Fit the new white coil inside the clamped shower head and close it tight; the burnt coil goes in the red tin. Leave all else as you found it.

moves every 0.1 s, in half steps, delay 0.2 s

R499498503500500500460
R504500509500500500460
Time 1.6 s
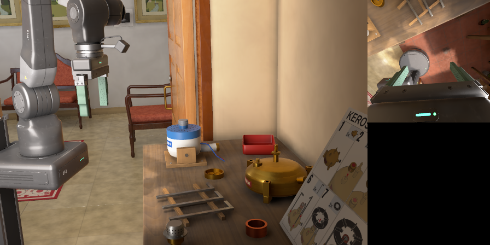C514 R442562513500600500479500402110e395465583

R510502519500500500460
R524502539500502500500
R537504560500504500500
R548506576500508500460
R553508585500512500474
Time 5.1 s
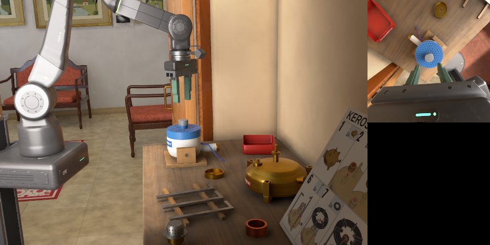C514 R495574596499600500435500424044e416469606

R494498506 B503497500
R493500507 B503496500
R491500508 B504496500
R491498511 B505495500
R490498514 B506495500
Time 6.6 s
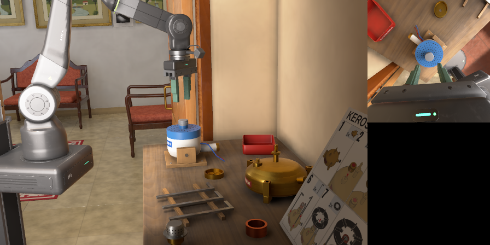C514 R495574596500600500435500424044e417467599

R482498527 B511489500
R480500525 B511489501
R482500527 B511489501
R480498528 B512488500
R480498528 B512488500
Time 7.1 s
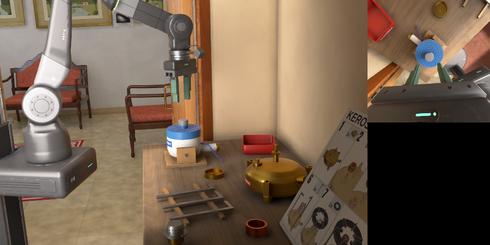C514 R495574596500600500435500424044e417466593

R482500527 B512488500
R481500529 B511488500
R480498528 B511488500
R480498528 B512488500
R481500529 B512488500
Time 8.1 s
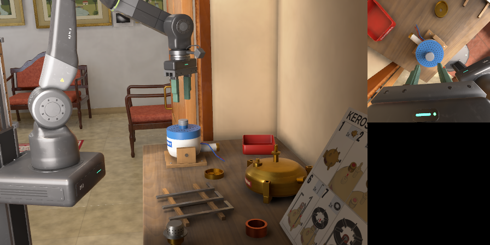C514 R495574597500600500435500424044e420464580

R483498525 B510490500
R484498523 B510490500
R484500523 B509490500
R485500522 B509490500
R484498520 B509491500
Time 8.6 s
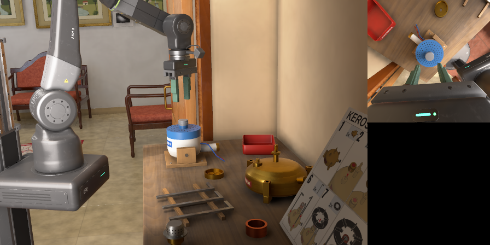C514 R495574597500600500435500424044e422464574

R486498519 B508492501
R488500518 B507493501
R488500515 B507493500
R490500514 B507493499
R492500513 B506494500
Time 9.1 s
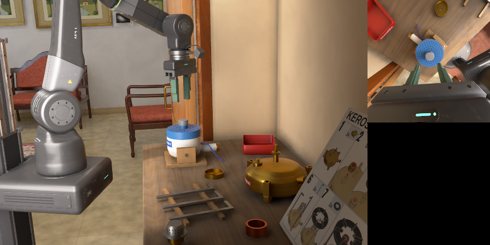C514 R495574597500600500435500424044e424463570

R490498511 B505495500
R490498511 B504496500
R493498507 B504496500
R494500506 B503496500
R496500505 B502497500
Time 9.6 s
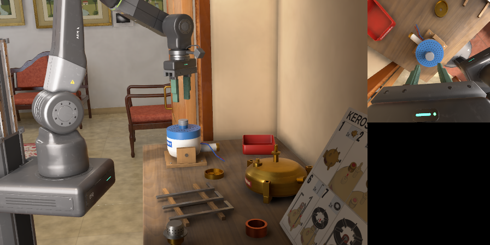C514 R495574597500600500435500424044e425463566

hold
B501500500
R498500501
hold
hold
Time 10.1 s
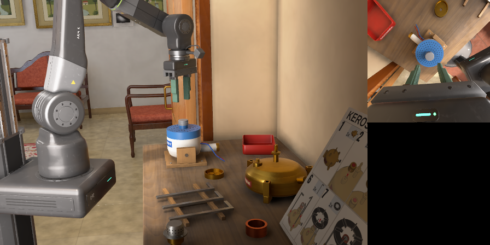C514 R495574597500600500435500424044e426463565

R499512496
R502528492
R502550489
R502566489
R500564493
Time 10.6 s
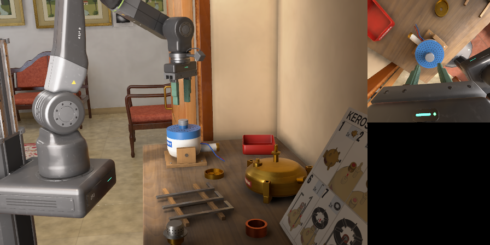C514 R495578596500600500435500424044e428464566

R499552496
R499534498
R499520498
R499508498
hold
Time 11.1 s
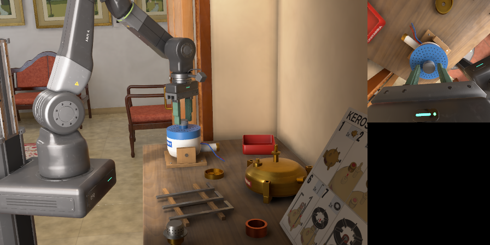C514 R496593595499600500435499424044e436467572

hold
R499498498500500500460
R499498498500500500460
R499500498500500500460
hold
R500500500502500499490
R500500500502500499490
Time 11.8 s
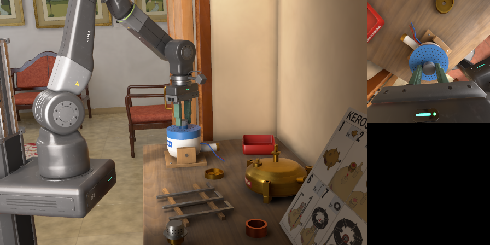C514 R496594595499600500435499424034e437467573

R500500500501500497490
hold
hold
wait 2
R500498500500486500500
R499498498500470500500
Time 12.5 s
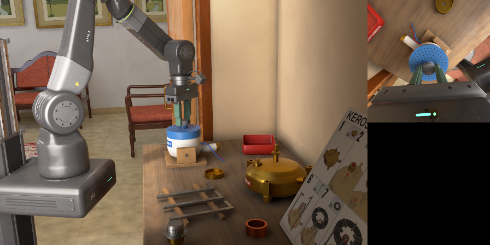C514 R496594595500600500435500424031e437467573

R499498498500450500500
R499498498500432500500
R499498498500412500500
R499498498500396500500
R499498498500390500500
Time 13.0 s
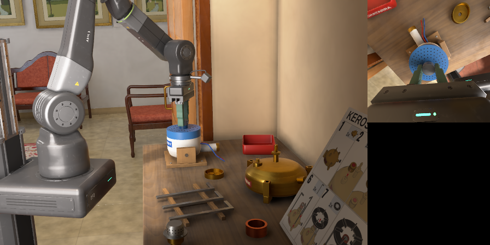C514 R495594595500600500474500403031e437467573

R499498498500388500500
R499498498501388502500
R499498498501390502500
R500498500500390500500
R500498500500388500500
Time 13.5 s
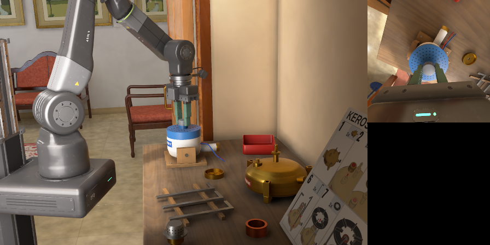C514 R496594595500600500571500430031e437467573

R500498500500388500500
R499498498500388500500
R499498498500388500500
R497498499500390500500
R497498499500390500500
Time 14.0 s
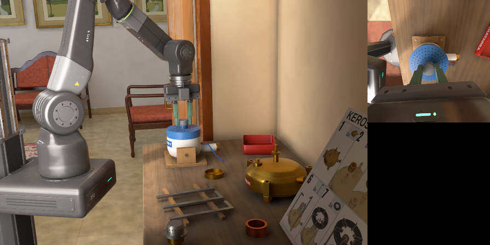C514 R496594595500600500596500529031e437467573

R497498499500388500500
R497498499498388501500
R497498499498388501500
R497498499500388500500
R497498499500398500500
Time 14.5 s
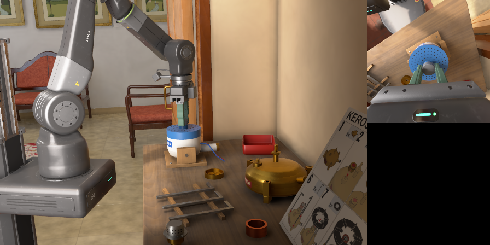C514 R496594595500600500521500598031e437467573

R499498498500436500500
hold
hold
hold
hold
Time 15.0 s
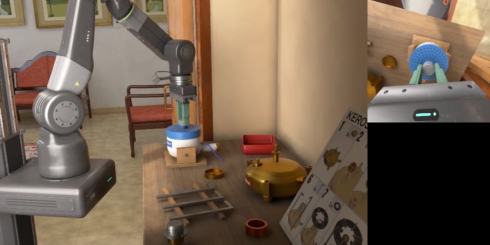C514 R496594595500600500462500592031e437467573

hold
hold
hold
R499496498500500500510
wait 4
R499500498
R499500498500524500500
R499500498500568500500
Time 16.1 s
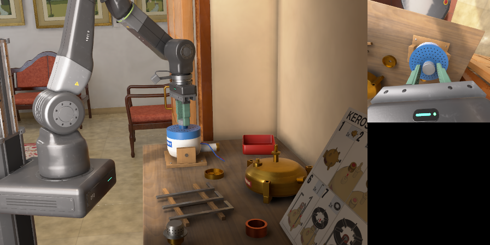C514 R496593595500600500462500592041e437467572

R499500498500598500500
R499500498500608500500
R499498498500608500500
R499498498500608500500
R499500498500608500500
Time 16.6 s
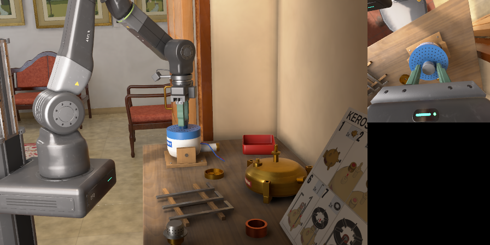C514 R496593595500600500536500593041e437467572

R499500498500608500500
R499498498500608500500
R499498498500608500500
R499500498500608500500
R499500498500610500500
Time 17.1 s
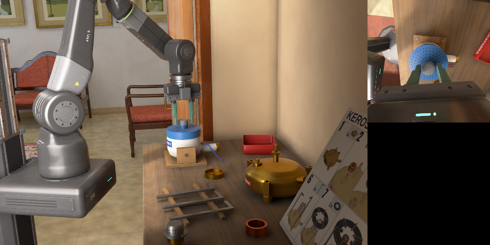C514 R496593595500600500599500517041e437467572

R499498498500610500500
R499498498500608500500
R499500498500608500500
R499500498500608500500
R499498498500608500500
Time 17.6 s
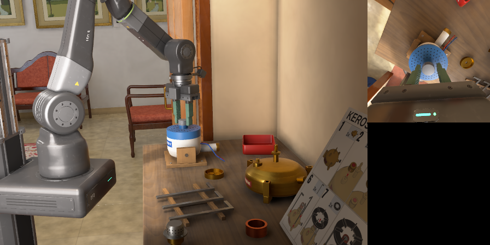C514 R496593595500600500564500423041e437467572

R499498498500608500500
R499500498502608499500
R499500498502608499500
R497498499500608500500
R497498499500608500500
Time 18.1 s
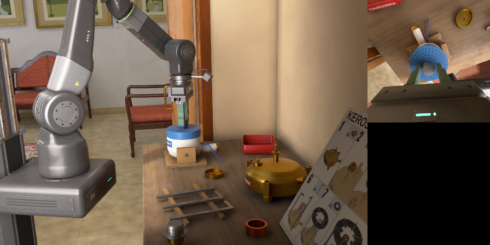C514 R496593595500600500476500403041e437467573

R499500498500608500500
R499500498500608500500
R499500498500608500500
R499498498500608500500
R499498498500608500500
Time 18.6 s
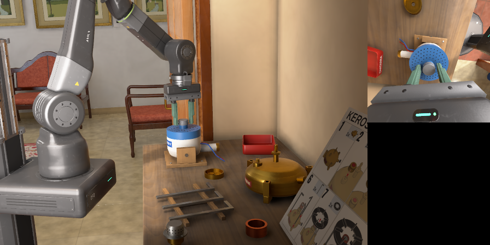C514 R496593595500600500402500481041e437467573

R499498498500608500500
R499500498499584498460
R499500498499540498500
hold
hold
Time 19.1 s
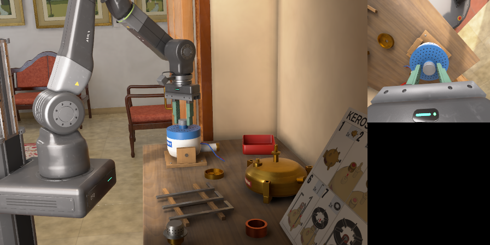C514 R496593595500600499424500565041e437467573

hold
hold
R501498497500476500500
R501498497500432500500
R501498497500400500500
R501498497500390500500
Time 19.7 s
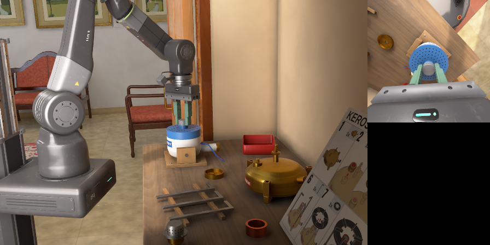C514 R496593595500600500420500560030e437467573

R501498497501390502500
R501498497501390502500
R501498497500390500500
R499498498500390500500
R499498498500390500500
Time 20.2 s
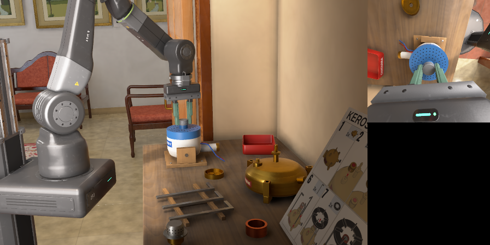C514 R496593595500600500406500466030e437467572

R501498497500390500500
R501498497500392500500
R501498497500392500500
R501498497500392500500
R501498497500392500500
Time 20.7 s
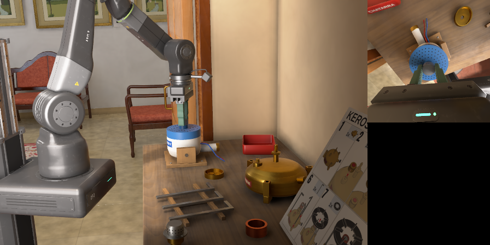C514 R496593595500600500473500404030e437467572

R501498497500392500500
R501498497500392500500
R501498497500392500500
R501498497500390500500
R501498497500390500500
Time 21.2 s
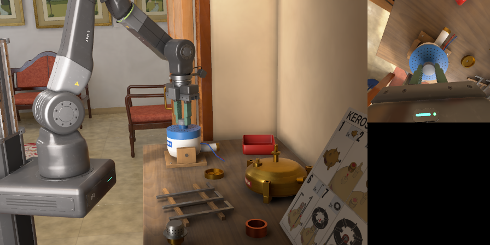C514 R496593595500600500576500435030e437467572

R501498497500392500500
R501498497500392500500
R501498497500392500500
R501498497500392500500
R501498497500392500500
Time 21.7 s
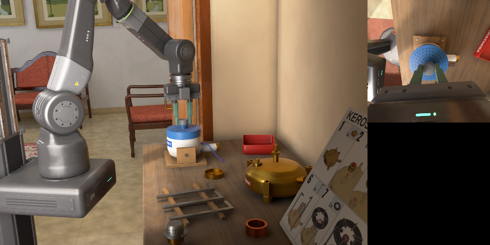C514 R496593595500600500594500533030e437467572

R501498497500392500500
R501498497500392500500
R501498497500390500500
R501498497500390500500
R501498497500416500500
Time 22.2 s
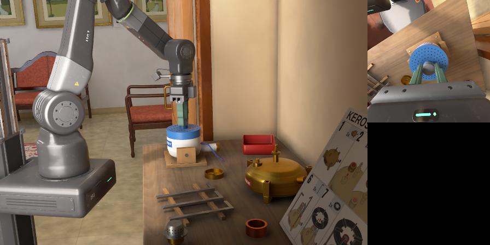C514 R496593595500600500520500598030e437467572

R501498497500462500500
hold
hold
R501498497500500500511
hold
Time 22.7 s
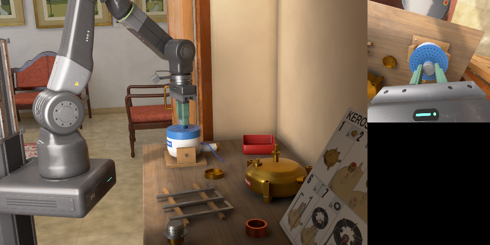C514 R496593595500600500462500592030e437467572

hold
hold
R499498498500508500500
R499498498500546500500
R499500498500588500500
R499500498500606500500
